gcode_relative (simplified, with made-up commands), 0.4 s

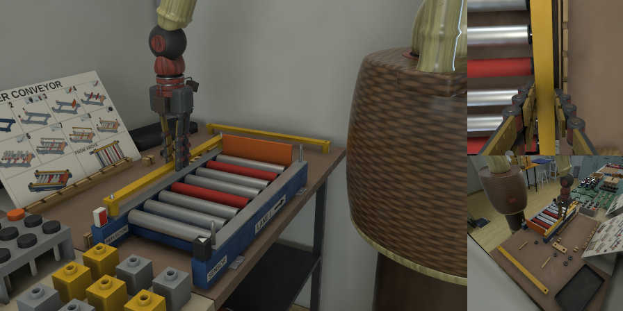R 524 304 108, 1 1 -100, 92 40 1, 23. Base. Camera -318 766 487, 74 -56 -36, -61 -79 -2

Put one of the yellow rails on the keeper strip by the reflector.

G91 G1 X-0.7 Y-0.3 Z-2.6 A-0.1 B0.0 C-0.1 S33.2
